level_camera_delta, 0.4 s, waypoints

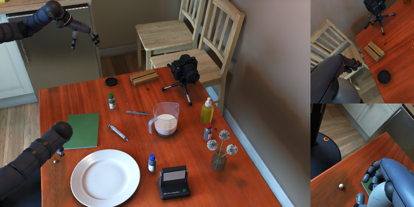R -399 965 769, 0 100 0, -59 0 81, 12, tips 17 28 106, 17 67 108, 6 44 74, -10 40 66, -22 39 60. L -345 780 1262, 0 100 0, -96 0 -27, 96, tips 15 12 123, 21 -106 124, 4 -106 125, -12 -107 122, -28 -104 102. Base. Camera 1782, -1 68 74, 100 1 0

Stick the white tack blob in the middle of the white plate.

R476554494500500500499t500500499i499500500m500500500r500500499l500500500 L500500500
